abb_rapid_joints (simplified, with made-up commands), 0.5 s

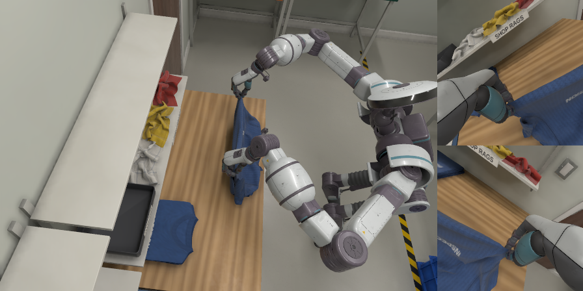R joints 128 53 -76 107 72 -86 51, 775 -216 993, -12 0 -99, 99 3 -12, 0, tips 21 54 152, 31 70 156, 6 62 152. L joints 136 56 -87 109 75 -82 55, 761 242 992, -13 0 -99, -99 -3 13, 0, tips 22 -52 152, 29 -71 155, 6 -66 153. Torso joints 289. Base. Camera 816 992 2194, 2 -59 -81, -99 -13 7
T_ROB_R: MoveAbsJ [127.5,52.7,-76.2,107.2,71.7,-85.5,51.4], v10, fine, tool0;
T_ROB_R: g_MoveTo 0.0;
T_ROB_R: Set_thumb [20.8,54.1,152.2];
T_ROB_R: Set_index [30.9,70.5,155.5];
T_ROB_R: Set_middle [5.8,62.3,152.0];
T_ROB_L: MoveAbsJ [136.3,56.4,-87.2,109.1,75.0,-81.9,55.2], v10, fine, tool0;
T_ROB_L: g_MoveTo 0.0;
T_ROB_L: Set_thumb [21.9,-51.9,151.6];
T_ROB_L: Set_index [28.8,-70.5,154.6];
T_ROB_L: Set_middle [5.8,-65.6,152.9];
Set_torso [289.4];
Set_base [0.0,0.0,0.0];

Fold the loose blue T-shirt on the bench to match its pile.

T_ROB_R: MoveAbsJ [124.4,47.2,-78.6,95.6,71.4,-82.2,46.0], v200, fine, tool0;
T_ROB_R: Set_thumb [23.8,75.8,143.3];
T_ROB_R: Set_index [28.7,50.5,147.5];
T_ROB_R: Set_middle [5.9,59.9,150.7];
T_ROB_L: MoveAbsJ [131.6,51.1,-88.5,98.1,74.5,-78.4,50.2], v200, fine, tool0;
T_ROB_L: Set_thumb [24.2,-70.9,143.6];
T_ROB_L: Set_index [28.7,-53.4,147.6];
T_ROB_L: Set_middle [6.2,-60.8,150.8];
Set_torso [292.4];
Set_base [0.0,-0.1,0.0];
